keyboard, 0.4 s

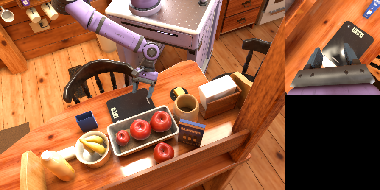R -78 923 646, -26 73 -62, -93 -1 38, 62. Camera 1062, -7 82 56, 100 8 0

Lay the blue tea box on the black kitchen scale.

> a76 r11 s28 k1 e16 j1
